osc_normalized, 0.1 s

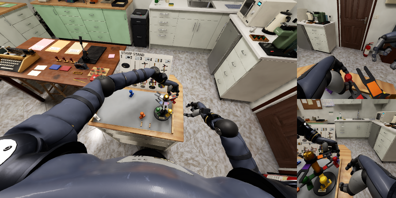R 411 -180 185, 18 57 -80, 96 -29 1, 26, tips 15 19 124, 15 76 126, 6 44 74, -10 40 66, -21 40 59. L 526 -116 146, -54 -31 -78, -50 86 0, 13, tips 15 -26 125, 15 -62 126, 7 -45 64, -10 -42 58, -21 -41 53. Base. Head 8 57. Camera 119 9 716, 54 8 -84, 14 -99 0

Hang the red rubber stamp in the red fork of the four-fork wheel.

[0.000, 0.000, 0.000, 0.000, 0.000, 0.000, 0.46, 0.000, 0.000, 0.000, 0.000, 0.000, 0.000, 0.000, 0.000, 0.000, 0.000, 0.000, 0.000, 0.000, 0.000, 0.000, -0.029, 0.024, 0.004, -0.001, 0.013, -0.001, 1.00, 0.000, 0.000, 0.000, 0.000, 0.000, 0.000, 0.000, 0.000, 0.000, 0.000, 0.000, 0.000, 0.000, 0.000, 0.000, 0.000, 0.000, 0.000, 0.000, 0.000]
